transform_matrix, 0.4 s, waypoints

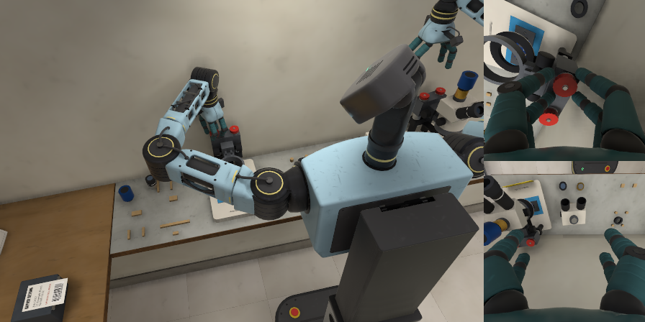R 381 -304 1291, 0 0 -100, 0 100 0, 101, tips 18 -59 131, 19 59 131, -19 59 131, -19 -59 131. L 510 325 1070, 4 0 -100, 92 39 4, 25, tips 18 22 132, 19 -20 132, -19 -20 132, -19 18 131. Base. Camera -395 339 1875, 68 -7 -73, -19 -98 -8
right matrix: -1.000 0.000 -0.004 0.381 0.000 1.000 0.000 -0.304 0.004 0.000 -1.000 1.291; gripper: 0.101; thumb: 0.018 -0.059 0.131; index: 0.019 0.059 0.131; middle: -0.019 0.059 0.131; ring: -0.019 -0.059 0.131
left matrix: -0.385 0.922 0.043 0.510 0.923 0.385 0.001 0.325 -0.016 0.040 -0.999 1.070; gripper: 0.025; thumb: 0.018 0.022 0.132; index: 0.019 -0.020 0.132; middle: -0.019 -0.020 0.132; ring: -0.019 0.018 0.131
base: 0.000 0.000 0.000

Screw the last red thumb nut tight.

right thumb: 0.019 -0.061 0.131; index: 0.019 0.058 0.131; ring: -0.019 -0.059 0.132
left matrix: -0.614 0.788 0.050 0.510 0.789 0.615 -0.002 0.326 -0.033 0.038 -0.999 1.070; gripper: 0.021; thumb: 0.019 0.019 0.132; index: 0.019 -0.019 0.132; middle: -0.019 -0.019 0.131; ring: -0.019 0.019 0.132
base: 0.000 -0.001 0.000
